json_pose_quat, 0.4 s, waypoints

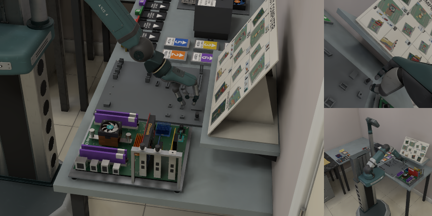R 56 689 70, 1 19 -98, 1 98 19, 8, tips 15 31 125, 15 63 126, 6 44 74. Base. Camera 1377 802 1040, -79 -12 -60, -16 99 2
{"arm": {"position": [0.056, 0.689, 0.070], "rotation": [0.003, 0.005, 0.996, 0.094], "gripper": 0.008, "thumb": [0.015, 0.031, 0.125], "index": [0.015, 0.063, 0.126], "middle": [0.006, 0.044, 0.074]}, "base": [0.000, 0.000, 0.000]}

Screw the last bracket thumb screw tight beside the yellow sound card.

{"arm": {"position": [0.054, 0.694, 0.064], "rotation": [0.002, 0.005, 0.995, 0.095], "gripper": 0.009, "thumb": [0.015, 0.029, 0.125], "index": [0.015, 0.064, 0.126]}}
